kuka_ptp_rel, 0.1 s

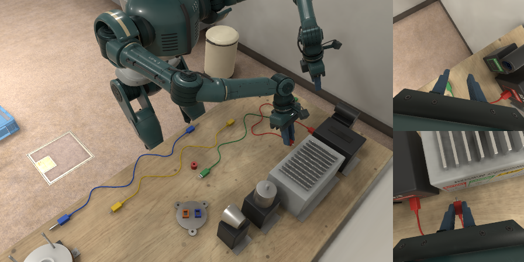R joints 88 -2 -97 61 -110 72 -112, 595 58 835, 40 0 -92, 0 -100 -1, 17. L joints 110 51 -114 101 -101 81 -84, 524 312 895, 26 26 -93, 71 -70 0, 42. Torso joints 302. Base. Camera 852 -657 1653, -46 47 -75, 70 72 2

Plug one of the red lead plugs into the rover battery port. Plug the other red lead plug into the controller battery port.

R: PTP_REL {A1 -0.02, A2 -0.38, A3 -0.06, A4 -0.97, A5 0.17, A6 0.10, A7 -0.70}
R: GRIP(0.4)
